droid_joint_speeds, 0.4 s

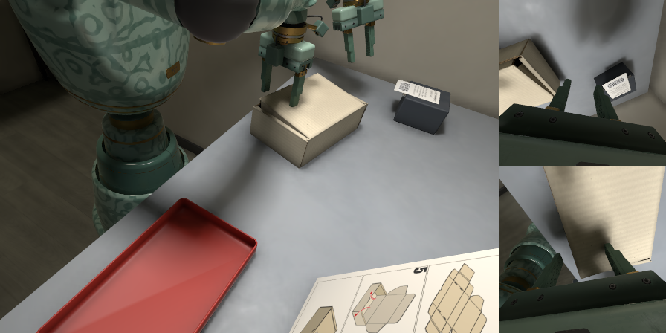R joints 94 9 -98 99 -129 101 -5, 417 15 919, 5 -3 -100, 90 -43 6, 76. L joints 59 40 -43 105 88 -114 25, 566 234 965, 41 -8 -91, 76 58 29, 42. Torso joints 314. Base. Camera 531 -589 1263, -18 70 -69, 93 35 10

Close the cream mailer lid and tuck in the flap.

[-0.07, 0.02, 0.01, -0.05, 0.04, -0.06, -0.05, 0.28, -0.42, 0.23, 0.12, 0.25, -1.13, 1.03, -1.36, 0.56, 0.000, 0.000, 0.000, 0.000]
